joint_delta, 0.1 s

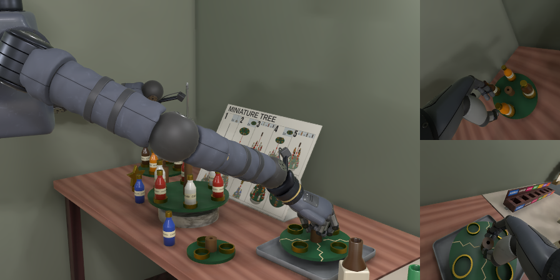R joints 62 36 -89 59 -144 34 -80, 719 -285 853, 25 34 -91, 81 -59 0, 21, tips 15 28 124, 24 64 125, 6 64 125, -10 43 56, -22 42 51. L joints 26 47 -27 92 16 -104 98, 508 471 913, 0 0 -100, -9 -100 0, 28, tips 15 -25 124, 24 -68 125, 6 -68 125, -10 -40 66, -22 -40 59. Torso joints 788. Base. Camera 34 -1324 1409, 35 90 -26, 93 -36 0

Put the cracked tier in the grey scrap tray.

R487483500468492480503485t501520494i498491497m500489496r500499500l500500500 Lt500500500i500500500m500500500r500500500l501500499
